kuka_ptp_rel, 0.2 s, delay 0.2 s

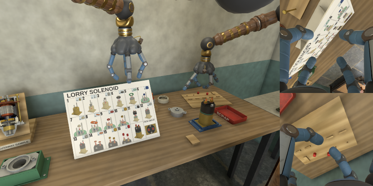R joints 39 85 -115 105 -102 68 -117, 621 -151 127, -1 0 -100, 99 12 -1, 24, tips 0 -22 163, 145 0 158, 0 22 163, -146 0 158. L joints 78 98 -99 129 -90 78 -49, 505 384 319, 0 0 -100, -17 -99 0, 83, tips 0 51 179, 52 0 179, 0 -51 178, -52 0 179. Torso joints 456. Base. Camera -191 553 569, 86 -28 -43, -32 -95 -3

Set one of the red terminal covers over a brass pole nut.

R: PTP_REL {A1 -0.80, A2 -1.58, A3 -0.16, A4 -7.97, A5 1.75, A6 -1.38, A7 -7.38}
R: GRIP(24.3)
L: GRIP(83.3)
